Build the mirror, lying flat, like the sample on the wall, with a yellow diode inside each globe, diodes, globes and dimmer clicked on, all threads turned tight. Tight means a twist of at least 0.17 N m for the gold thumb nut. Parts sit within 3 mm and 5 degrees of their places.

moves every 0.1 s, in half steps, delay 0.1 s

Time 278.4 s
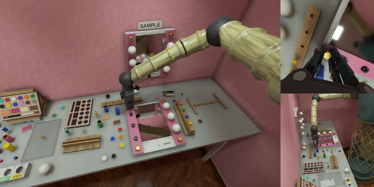C546 R481671388500600500535500406023e585552391

hold
R500500500500498500500
R500500500500468500500e502504499
R499500498500426500500
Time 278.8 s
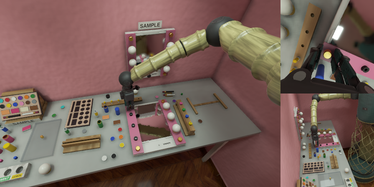C546 R481671388500600500535500406036e585552391

R499498498500402500500
R498498499500396500500
R499500498500396500500e498496501
R500498500500396500500
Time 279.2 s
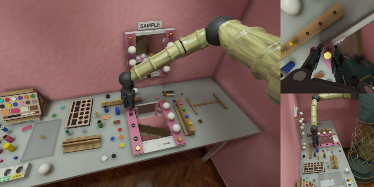C546 R481671388501600500585499447036e584551391

R502498499500394500500
R498498499501394502500
R499500498500396500500e498496501
R499500498500396500500
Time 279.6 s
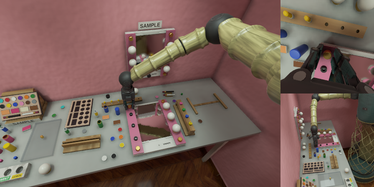C546 R481671388500600500597500523036e583549391

R499498498500394500500
R499498498500394500500
R499498498500396500500e498494501
R500500500500396500500
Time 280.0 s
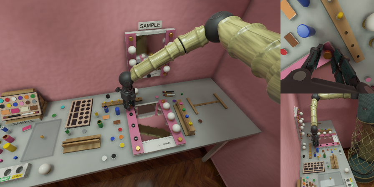C546 R481671388500600500552500585036e582547391

R500498500500396500500
R500498500500398500500
R499500498500398500500e498494501
R499500498500398500500
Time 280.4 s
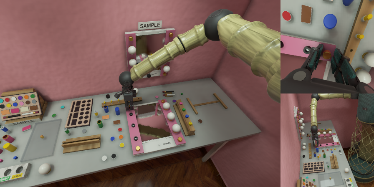C546 R481670388500600500478500598036e581546392

R500498500500400500500
R500498500500400500500e500498500
R499500498500400500500
R499500498500400500500
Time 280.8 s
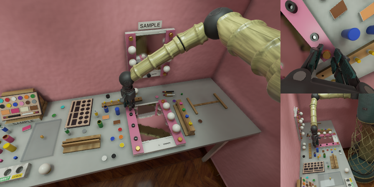C546 R481670388500600500417500555036e580545392

R500498500500400500500
R499498498500400500500
R499500498500400500500e500500500
R498498499500400500500
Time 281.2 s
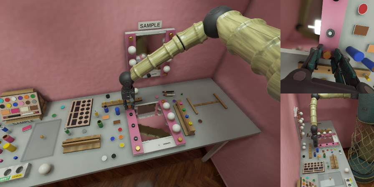C546 R481671388500600500401500484036e579543392

R500500500500400500500
R500498500500400500500
R499498498500400500500
R499500498500400500500e496498499
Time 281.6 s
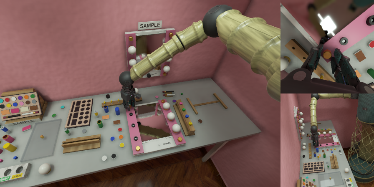C546 R481671388500600500439500421036e578542392

R499500498500426500500
R500500500500466500500
hold
R499498498500500500464
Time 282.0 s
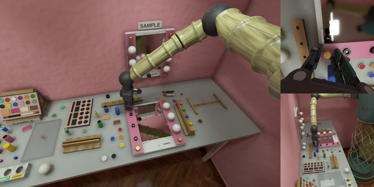C546 R481671388500600499487499401036e577541392

hold
hold
hold
hold
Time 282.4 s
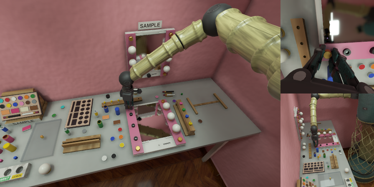C546 R481671388500600499487499401022e578541392

R498498501500526500500
R498498501500566500500
R498498499500594500500
R498498499500602500500e508508500
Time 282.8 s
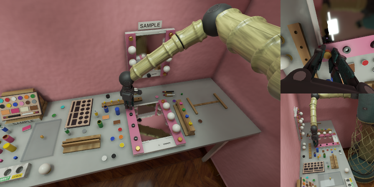C546 R481671388500600499465499406021e578541392

R498498499500602500500
R498498499500600500500
R498498499500600500500e502510499
R498498499500600500500
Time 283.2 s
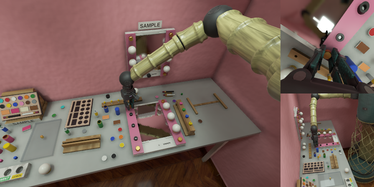C546 R481671388500600499410499455021e579543392

R498498499500600500500
R498498499500602500500
R498498499500602500500e502508499
R498498499500600500500
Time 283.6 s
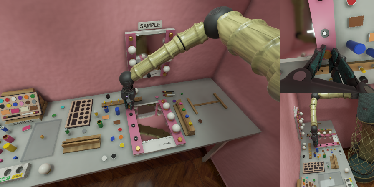C546 R481671388499600500404499529021e580544392

R498498499500600500500e502508499
R498498499500602500500
R496498499500602500500e504514499
R496498499500602500500
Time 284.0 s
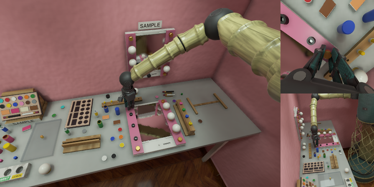C546 R481671388500600500450500586021e581545392

R496498499500602500500
R496498499500604500500
R496498499500606500500e504512499
R496498499500606500500
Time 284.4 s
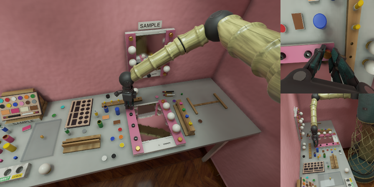C546 R481671388500600500524500597021e581547391

R498498499501606502500
R498498499500606500500
R496498499500604500500e504510499
R496498499502604499500
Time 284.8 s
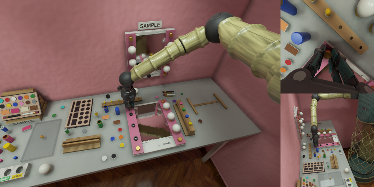C546 R481671388501600500586500551021e582549391

R498498499502606499500
R498498499500606500500
R498498499500604500500e506512498
R498498499500604500500
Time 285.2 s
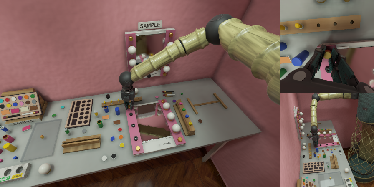C546 R481671388500600500597500475021e584550391

R498498499500606500500
R498498499500606500500
R498498499500582500500e504508499
R498498499500540500500
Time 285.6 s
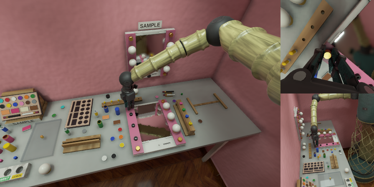C546 R481671388500600500551500414021e585552391

hold
hold
R498498499500498500515
hold
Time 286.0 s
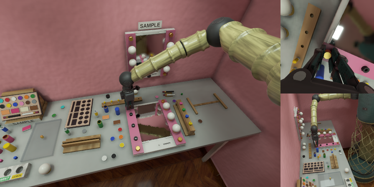C546 R481671388500600500534500406021e585553391

hold
hold
R500498500500494500500
R500498500500456500500
